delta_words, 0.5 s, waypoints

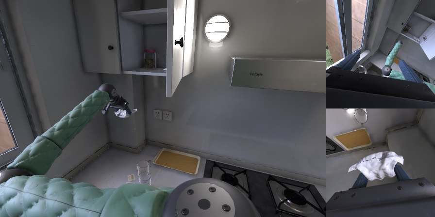R -240 347 885, 23 77 60, -94 0 35, 63. L -624 -40 57, 0 29 96, 99 -12 3, 110. Camera 866, 0 34 94, 100 -1 0

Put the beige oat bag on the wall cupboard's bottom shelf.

R right 28 up 128 near 11 tipaway 1 cw 1 close 5 L right 0 tipaway 0
